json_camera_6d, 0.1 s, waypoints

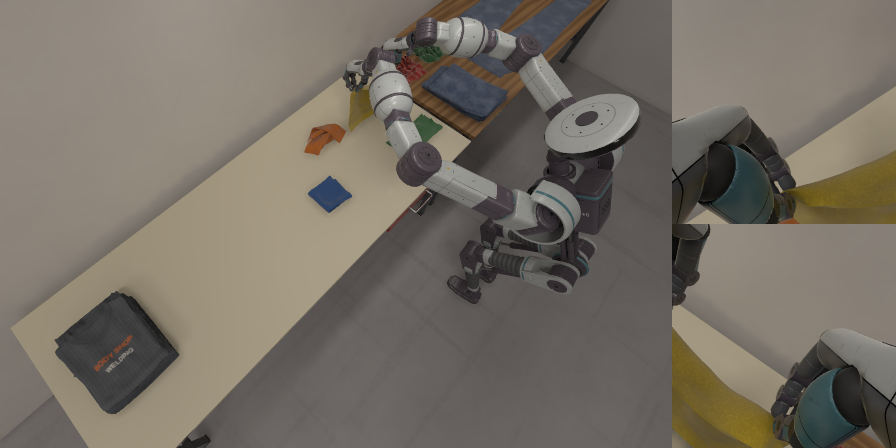R 241 -718 1567, -5 41 91, -77 -60 23, 0, tips 22 52 151, 30 67 153, 6 69 153. L 87 -600 1501, -5 41 91, 71 65 -26, 0, tips 21 -50 151, 29 -71 154, 6 -70 153. Base. Camera 2178, 2 -43 -90
{"right": {"position": [0.241, -0.718, 1.567], "rotation": [-0.637, 0.689, -0.345, -0.769, -0.598, 0.227], "gripper": 0.000, "thumb": [0.022, 0.052, 0.151], "index": [0.030, 0.067, 0.153], "middle": [0.006, 0.069, 0.153]}, "left": {"position": [0.087, -0.600, 1.501], "rotation": [0.699, -0.638, 0.323, 0.713, 0.652, -0.256], "gripper": 0.000, "thumb": [0.021, -0.050, 0.151], "index": [0.029, -0.071, 0.154], "middle": [0.006, -0.070, 0.153]}, "base": [0.000, 0.000, 0.000]}

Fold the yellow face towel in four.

{"right": {"position": [0.253, -0.762, 1.569], "rotation": [-0.507, 0.771, -0.386, -0.860, -0.484, 0.164], "gripper": 0.000, "thumb": [0.023, 0.056, 0.149], "index": [0.030, 0.065, 0.152], "middle": [0.006, 0.068, 0.153]}, "left": {"position": [0.104, -0.623, 1.501], "rotation": [0.683, -0.650, 0.333, 0.728, 0.637, -0.251], "gripper": 0.001, "thumb": [0.022, -0.055, 0.149], "index": [0.029, -0.065, 0.152], "middle": [0.006, -0.069, 0.153]}, "base": [-0.001, 0.001, 0.001]}
